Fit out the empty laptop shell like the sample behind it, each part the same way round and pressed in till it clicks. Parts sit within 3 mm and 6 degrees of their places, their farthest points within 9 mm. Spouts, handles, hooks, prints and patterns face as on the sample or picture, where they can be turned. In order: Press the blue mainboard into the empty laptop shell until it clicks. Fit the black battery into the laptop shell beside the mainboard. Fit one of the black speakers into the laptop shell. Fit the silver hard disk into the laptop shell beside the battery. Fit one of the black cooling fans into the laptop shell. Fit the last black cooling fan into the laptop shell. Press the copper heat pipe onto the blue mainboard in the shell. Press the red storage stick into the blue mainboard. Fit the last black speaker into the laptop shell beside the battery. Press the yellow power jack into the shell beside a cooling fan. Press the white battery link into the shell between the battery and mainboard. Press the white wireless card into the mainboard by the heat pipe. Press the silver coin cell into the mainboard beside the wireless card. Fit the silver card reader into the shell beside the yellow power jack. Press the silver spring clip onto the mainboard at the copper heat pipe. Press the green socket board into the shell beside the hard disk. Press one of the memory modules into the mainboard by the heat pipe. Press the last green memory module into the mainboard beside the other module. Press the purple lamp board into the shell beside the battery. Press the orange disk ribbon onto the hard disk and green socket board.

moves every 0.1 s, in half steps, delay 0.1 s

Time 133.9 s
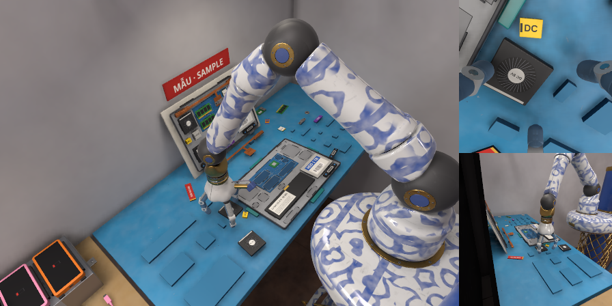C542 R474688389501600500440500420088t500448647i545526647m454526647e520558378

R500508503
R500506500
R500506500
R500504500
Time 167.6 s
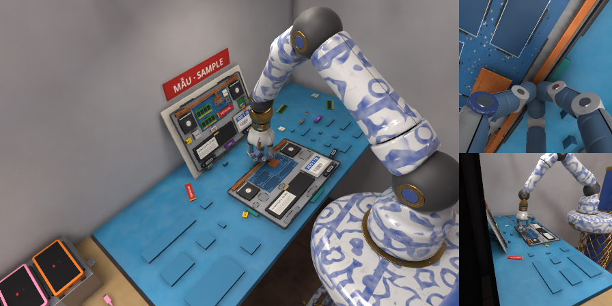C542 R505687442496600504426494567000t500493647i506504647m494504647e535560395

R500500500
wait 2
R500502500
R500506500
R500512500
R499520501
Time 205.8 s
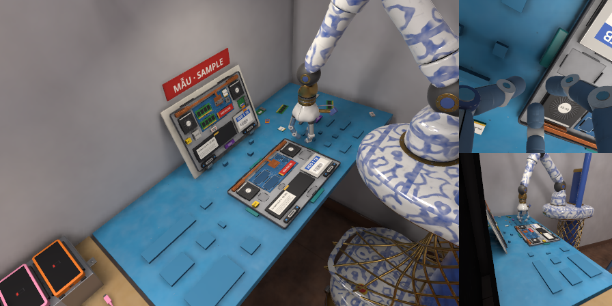C542 R549682463500600499428500430024t500480647i517510647m483510647e582547445

R586496546500522500500
R593494551500522500500
R593494551500520500500
R593496551499520499500
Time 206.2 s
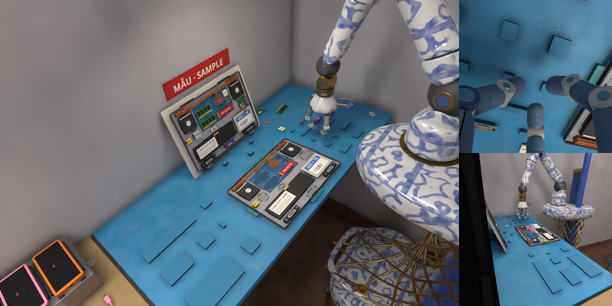C542 R566681473500600499418499443024t500480647i518510647m483510647e592544450

R593498551500522497500
R591500549501522499500
R591500549501522499500
R593502551500522500500
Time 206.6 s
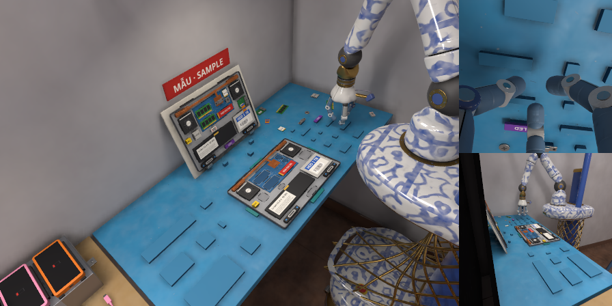C542 R586681484500600499410499457024t500480647i518510647m483510647e605544456

R591504549500520500500
R591508549501520499500
R588508549501522499500
R576506542500522500500
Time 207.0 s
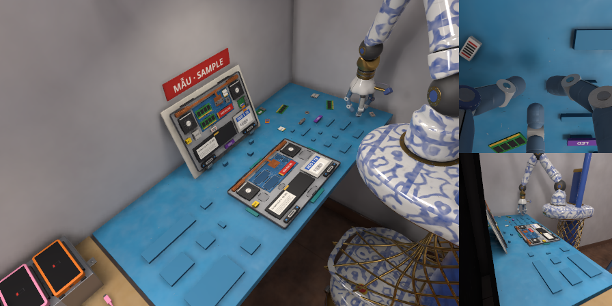C542 R606682495499600499404499472024t500480647i518510647m483510647e617546461

R561506531500520500500
R541506522501516499500
R525506515501510499500
R512502508
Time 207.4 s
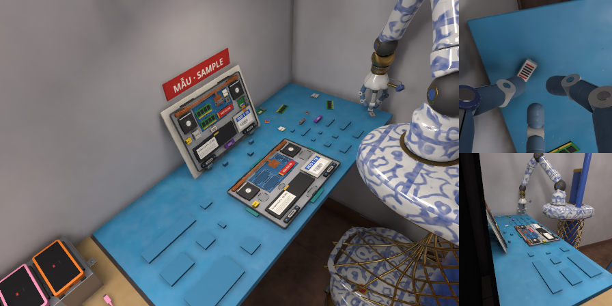C542 R620683502499600499401499487024t500480647i518510647m483510647e625549464

hold
hold
hold
hold
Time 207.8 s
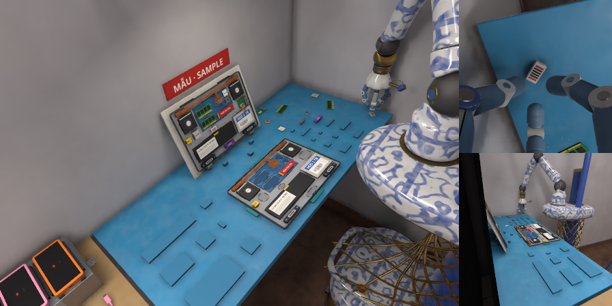C542 R621684503499600500401499488024t500480647i518510647m483510647e626549465

hold
R499508496
R498516491
R498520491
R497522494
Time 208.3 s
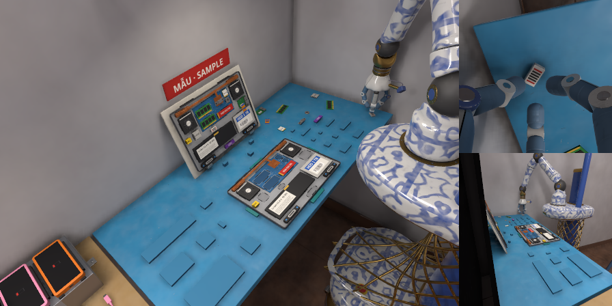C542 R621685502499600500401499488024t500480647i518510647m483510647e626550466

R499518496
R500512497
R500508500
R500506500
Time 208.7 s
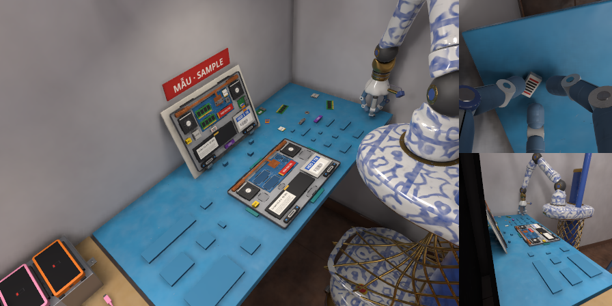C542 R621689501499600500401499488024t500480647i518510647m483510647e625552468

R500502500
hold
Rt500503500i497498500m503498500
Rt500505500i496497500m504497500
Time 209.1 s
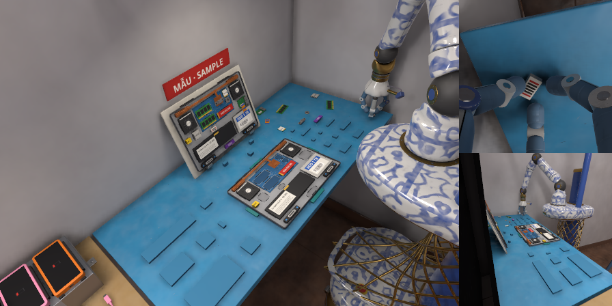C542 R621690501499600500401499488024t500480647i518510647m483510647e625553468

Rt500505500i495497500m504497500
Rt500505500i495497500m505497500
Rt500505500i495497500m505498500
Rt500505500i495497500m505497500
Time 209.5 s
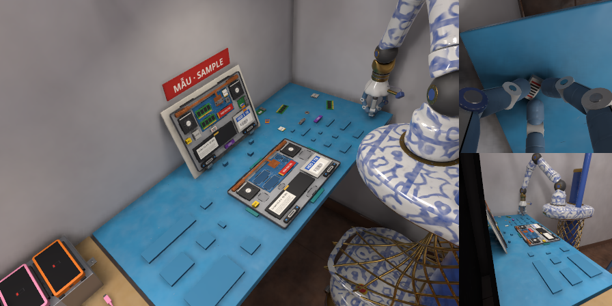C542 R621690501499600500401499488013t500486647i513507647m487507647e625553468

Rt500506499i494497499m501500499
Rt500506500i499499499
Rt500502499i497498498m504498498
Rt500504498i492495496m508495497
Rt500504497i491494495m509494496
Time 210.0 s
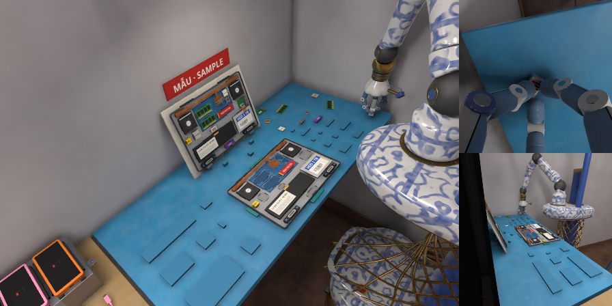C542 R621690501500600500401500488009t500491647i512507648m487508648e625553468

hold
hold
R500500500
R500496500
R500490500t500505498i493495497m506496497
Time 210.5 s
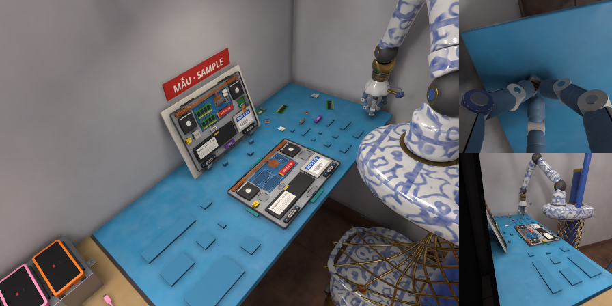C542 R621690501500600500401500488007t500490647i510507647m491507647e625553468

R499486499t500504498m503496498
R490480492499504499500
R480476483499508499500t500504498
R465470470500512500500
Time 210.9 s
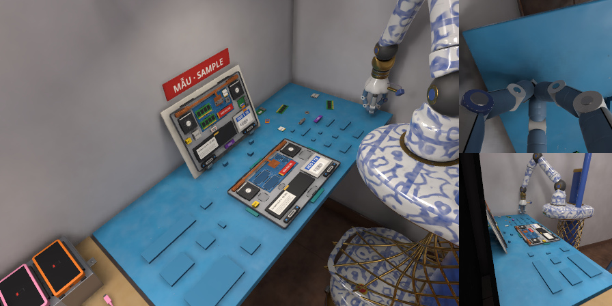C542 R620686500500600499400500490002t500490647i506503646m492507646e625551466

R452470460500514500500
R437478446500516500500
R426488437500518500500
R421492434499518501500t500505498i497499498m503496498
